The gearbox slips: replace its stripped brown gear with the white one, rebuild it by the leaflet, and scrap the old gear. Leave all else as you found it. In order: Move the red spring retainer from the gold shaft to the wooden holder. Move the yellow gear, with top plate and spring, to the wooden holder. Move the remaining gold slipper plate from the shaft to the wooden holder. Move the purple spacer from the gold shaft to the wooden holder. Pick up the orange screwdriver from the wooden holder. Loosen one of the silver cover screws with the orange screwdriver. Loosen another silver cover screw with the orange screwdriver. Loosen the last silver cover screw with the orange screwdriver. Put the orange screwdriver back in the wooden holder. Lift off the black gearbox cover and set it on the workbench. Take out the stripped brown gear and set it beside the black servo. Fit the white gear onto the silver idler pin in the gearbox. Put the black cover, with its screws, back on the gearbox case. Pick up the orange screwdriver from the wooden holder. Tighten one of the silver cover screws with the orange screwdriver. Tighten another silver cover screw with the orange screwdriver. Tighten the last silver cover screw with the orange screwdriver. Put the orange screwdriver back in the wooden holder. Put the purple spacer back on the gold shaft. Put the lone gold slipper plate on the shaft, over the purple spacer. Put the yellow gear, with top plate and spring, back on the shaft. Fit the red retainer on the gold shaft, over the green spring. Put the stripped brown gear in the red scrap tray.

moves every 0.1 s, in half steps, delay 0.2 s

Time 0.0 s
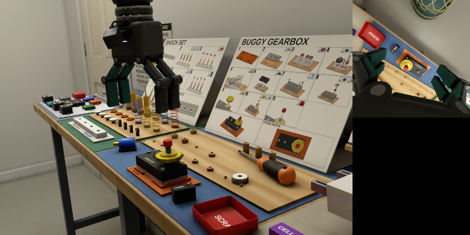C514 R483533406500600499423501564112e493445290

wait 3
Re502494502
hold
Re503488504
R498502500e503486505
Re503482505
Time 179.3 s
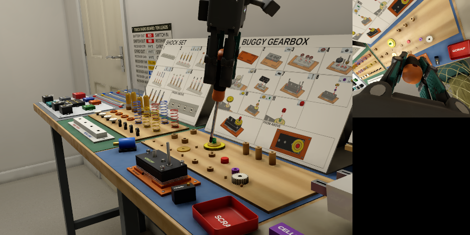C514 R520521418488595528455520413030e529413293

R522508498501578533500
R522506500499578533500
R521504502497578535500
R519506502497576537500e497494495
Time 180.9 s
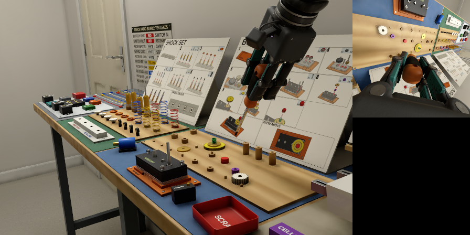C514 R539529419476578558492439579030e529413291

R511524502491562557500
R508528500489560557500
R504530501490560559500
R502530500490558559500
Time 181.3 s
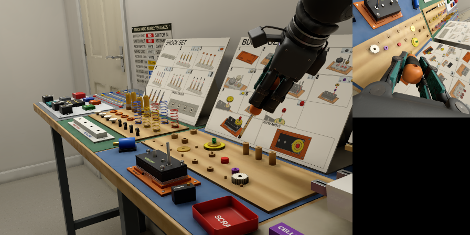C514 R541534420473573563546452575030e531417291

R502532498490556559500
R502532498489550557500
R497536505493532536500
R494534511497512515500
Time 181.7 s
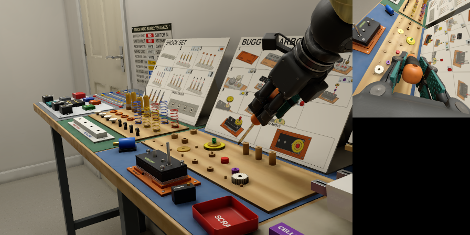C514 R542542420470565570589494544030e534425292

R494522509
hold
hold
hold
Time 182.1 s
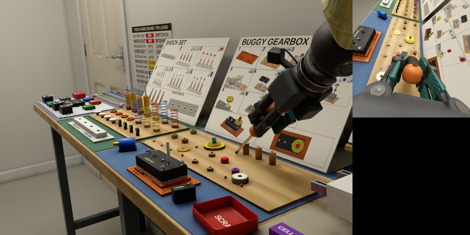C514 R541547421470564570592500539030e535429294

hold
hold
R500500498498502498507
R501504494495502497500
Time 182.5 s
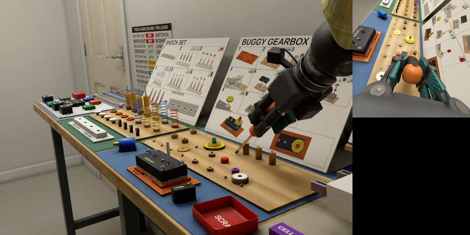C514 R541547421470564570592500539030e535429294

R500512492487500495500
R502518489480500492500
R503522487471500488500
R505526483467500486500
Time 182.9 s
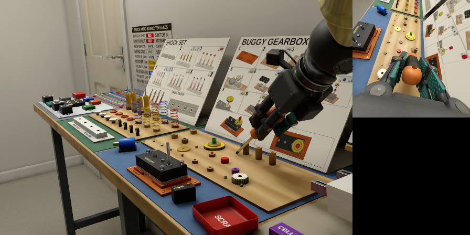C514 R542548420472569566592500539031e534426297

R507530482462500485500
R507532484462500483500
R505532487460500484500
R505532487460500484500
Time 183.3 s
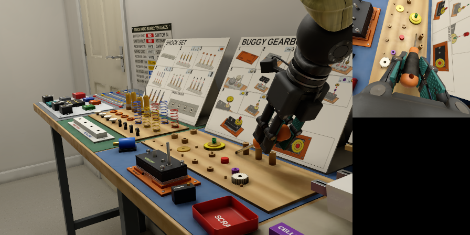C514 R544555415481587545592500539031e519411322

R503534487460500482500
R504536489461500481500
R502534491464500483500
R501530494467500486500
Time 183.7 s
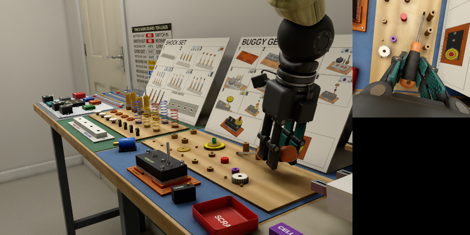C514 R545562412492598520592500539031e500408351

R501522496475500489500
R502516498482500491500
R502508500
Re495506507
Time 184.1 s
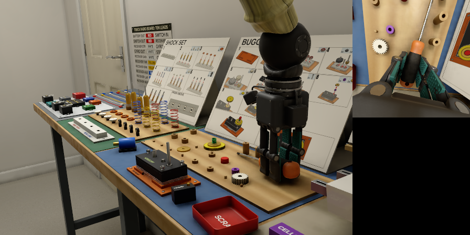C514 R545567411499600503592500539031e488413365

hold
hold
R498500500498500500540
R498500500498500500540
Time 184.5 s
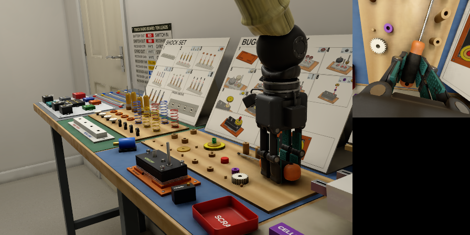C514 R545568411500600501592500539031e486414368

R498500498500500500540
R500500498500500498540
R500498500500500498540
R498498502498500500540
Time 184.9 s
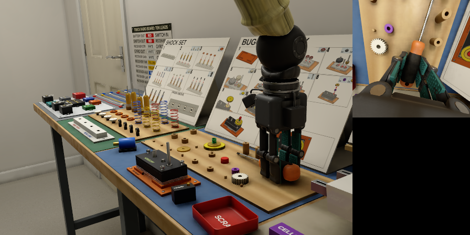C514 R545568411500600501592500538031e486414368

R500498500498500500527
hold
R500496498
R498472500
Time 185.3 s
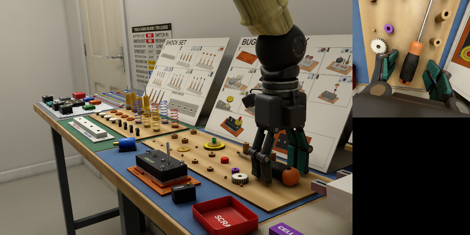C514 R545568411500600500592500539072e485414369

R496444501
R486418503500498500500
R469412506
R437436513500496500500
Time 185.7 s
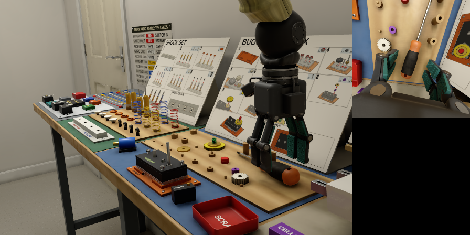C514 R544558412500600500592500539072e481407367

R408468521500492500500
R395486525500492500500
R393488524498492500500
R390488522498492502500e439470510
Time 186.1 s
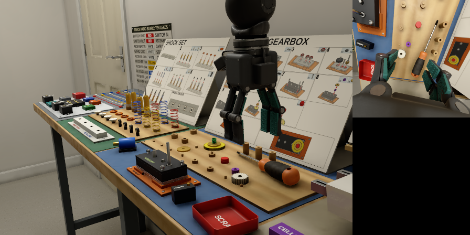C514 R527548415501600500590499543072e468396368

R393488524500492502500
R395488524500492502500
R396492521500492500500
R404508522500494500500e464490503
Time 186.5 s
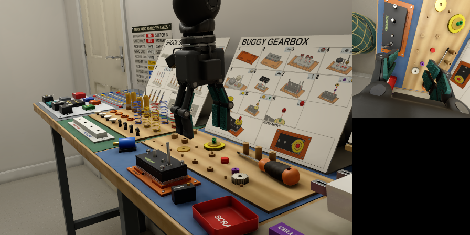C514 R507546419500600500588499548072e457391369

R418526519e485504507
R453538510
R484542503
R496528501
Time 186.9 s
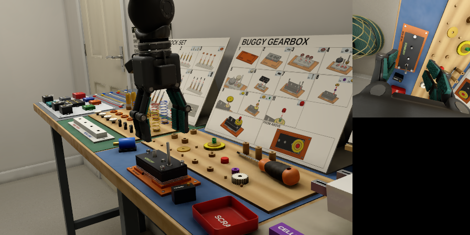C514 R488549423501600500586499551072e447389371

R500512500500498502500
hold
R500500500500500500500
hold
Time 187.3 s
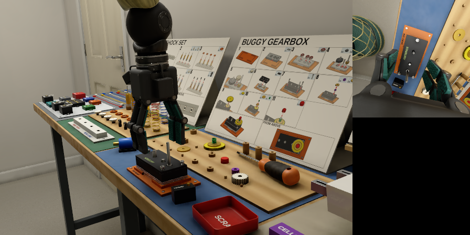C514 R487554423500600500586500552072e449393374

hold
hold
hold
hold
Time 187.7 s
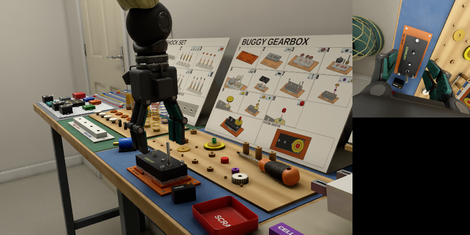C514 R487554424500600500586500551072e448393374

R498512500
R496524501
R498536500
R500538502
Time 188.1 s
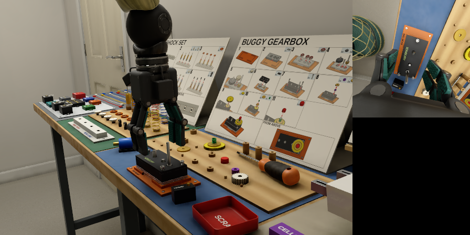C514 R487556424500600500586500551072e449395375

R500534500
R500524498
R498514498
R498506500
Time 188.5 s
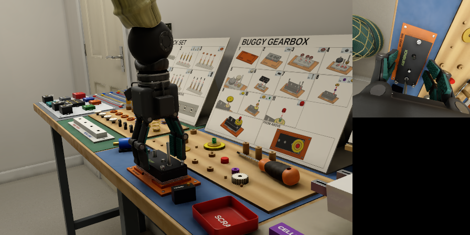C514 R487563424500600500586500551072e451399378

R500502500
hold
R500500500
hold
R498500500500500500477
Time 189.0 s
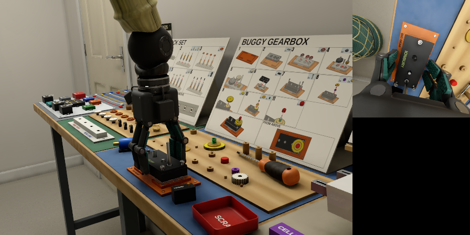C514 R487564424500600500586500551072e451400379

hold
hold
hold
R500498500
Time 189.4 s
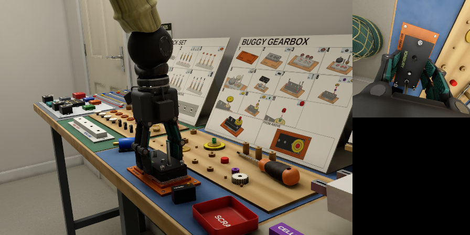C514 R486564424500600500586500551057e451400379

hold
R500496500
R500490500
R500486500
hold
R500496498
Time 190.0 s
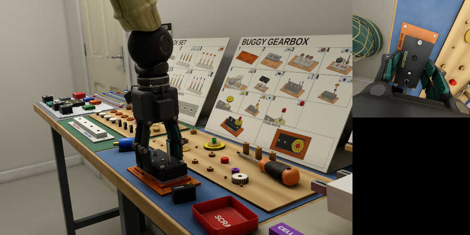C514 R487564424500600500586500551057e451400378

hold
hold
R498472500
R498442500
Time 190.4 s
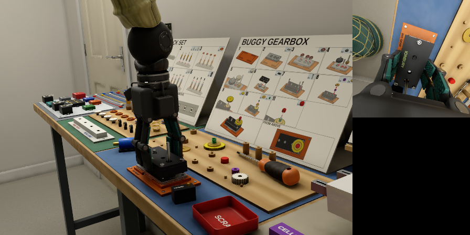C514 R487562424500600500586500551057e451399378

R498414500e478442462
R495404505e490438451
R482426532e495460466
R467462558498496502500e495492495
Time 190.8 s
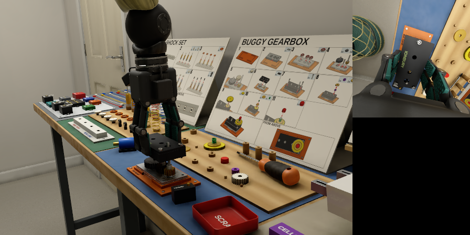C514 R486549424500600500586499551057e447388370

R466488562498474500500e500508508
R473498548500452500500
R481502535502442500500
R482500530502440500500
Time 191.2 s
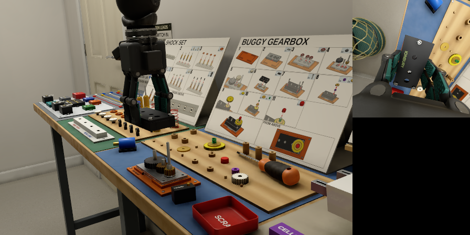C514 R481541433500600499581500558057e446387370

R478500533500438500500
R479500537500438500500
R481502535500440500500
R480502533502440502500e535518499
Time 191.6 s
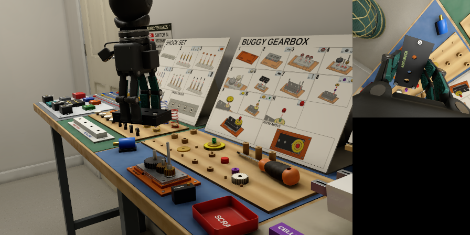C514 R476542442500600500542500591057e452390370

R480506531500438502500e539522500
R482512530500440500500e536526505
R483520528500440500500
R488530521502440500500
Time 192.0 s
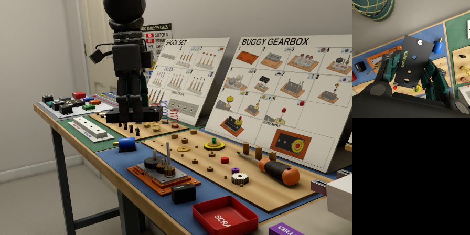C514 R472543449500600500498500600057e459395371

R494540511502444500500
R497552505502452500500
R498572502500472500500
R498588500e513562534
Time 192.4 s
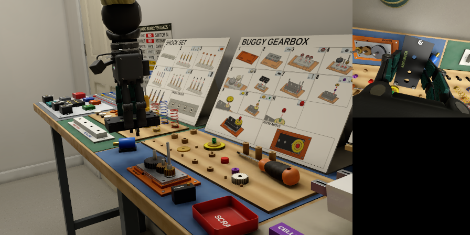C514 R470549453500600500460500592057e464401373

R500578500e506552529
R500550500e500534520
R498522498e498516511
Re498504502
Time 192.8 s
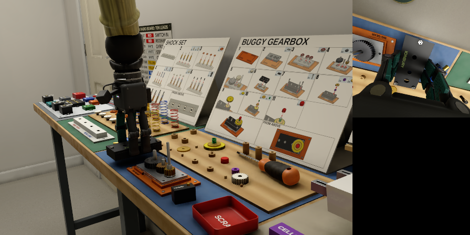C514 R470566453499600499449500586057e468412379

hold
R500500500
hold
hold
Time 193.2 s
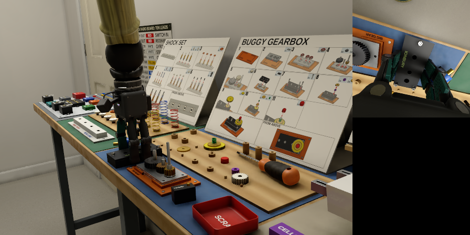C514 R469569453500600500449500586057e468414380

R500500500500500500510
hold
hold
hold
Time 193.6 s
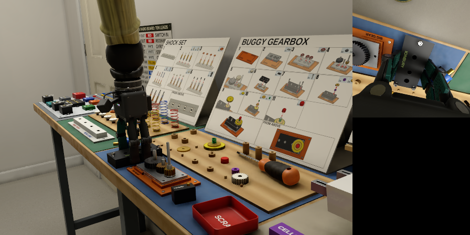C514 R470569453500600500449500586061e468414380

R500484500
R500460500
R501432496
R504410489
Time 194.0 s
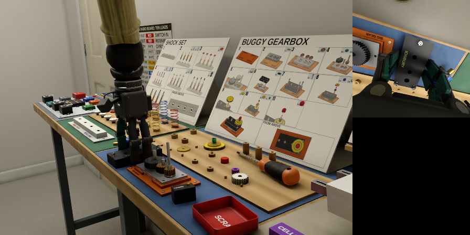C514 R470568453500600500449500586067e468414380

R513418473500518500500e497434458
R527448454500550500500e489444466
R535476442498572500500e481456475
R537486439498580500500
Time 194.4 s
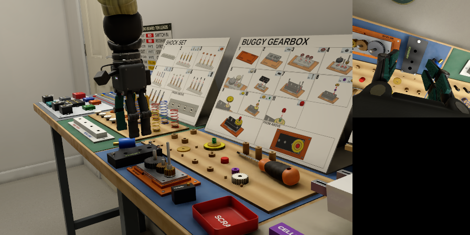C514 R472550449500600501458499591067e466398371

R536488437500582500500
R536488436500584500500
R536488436498584500500
R536488437498582500500
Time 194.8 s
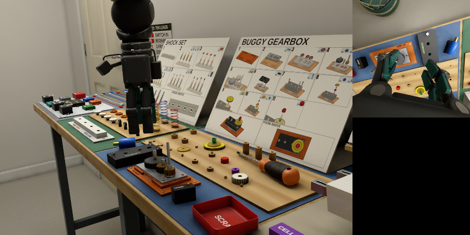C514 R479547437500600500509500600067e461392368

R535494440500580500500e485480489
R533506442500578500500e491490494
R528518456500562500500e493502506
R516530476500536500500e499516516
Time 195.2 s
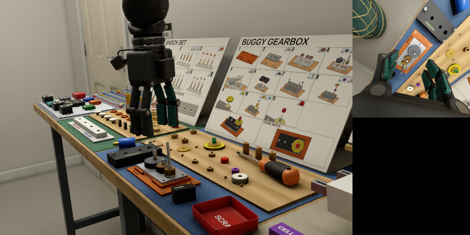C514 R487545424500600500566500575067e456386365

R505528493498514500500
R500516498
R498504500
R498500500
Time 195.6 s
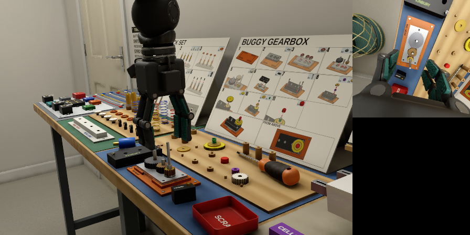C514 R491550417500600500586500551067e456388367

hold
hold
R498512500500500500474
R498526498
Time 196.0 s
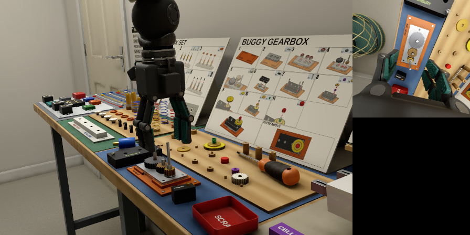C514 R490551417500600500586500551067e456389367

R498540500
R500546502
R500542500
R500532500
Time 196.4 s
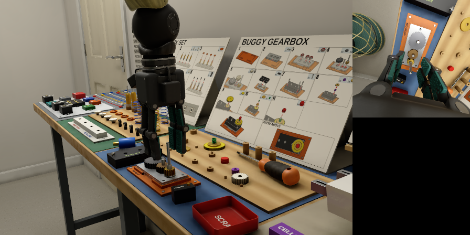C514 R490558417500600499586501551041e458394371

R500522498
R500512500
R500504500
hold
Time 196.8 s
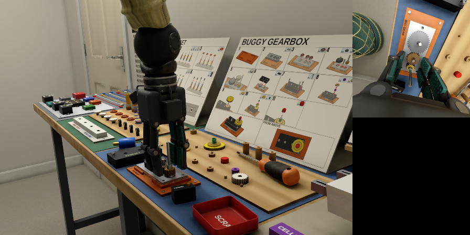C514 R490564417500600500586500551041e460398373

hold
R500500500500500500480
hold
hold
